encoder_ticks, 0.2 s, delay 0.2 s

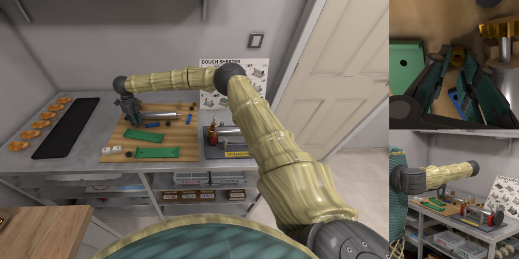R joints 94 14 76 75 -83 -78 17, 851 72 895, 1 0 -100, 68 -74 1, 20. Torso joints 647. Base. Head -19 45. Camera 127 -27 1498, 66 -23 -71, -32 -95 0
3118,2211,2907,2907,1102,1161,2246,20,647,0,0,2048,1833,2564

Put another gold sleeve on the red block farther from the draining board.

3133,2218,2907,2917,1114,1155,2251,11,647,0,0,2048,1833,2564
